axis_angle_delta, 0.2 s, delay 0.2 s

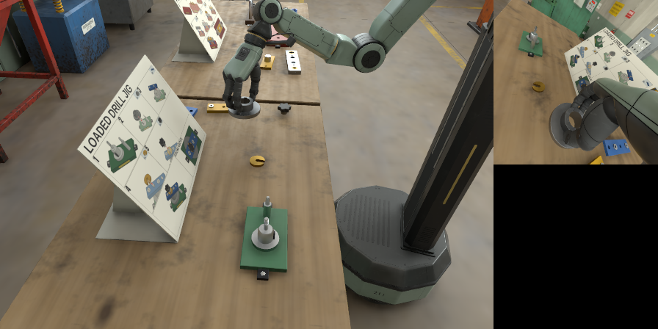R 604 326 111, -1 0 -100, 40 92 0, 48, tips 20 21 149, 31 88 150, 8 88 150, -14 52 67. Base. Camera 312 1201 649, 23 -72 -65, -95 -31 0

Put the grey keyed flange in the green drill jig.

position: 2.2 0.0 2.3; rotation: -0.01 0.00 -1.00 26.0; gripper: 3.3; thumb: 0.2 3.2 -0.8; index: -0.2 -1.7 -0.4; middle: 0.0 -1.7 -0.5; ring: 0.0 0.0 0.0
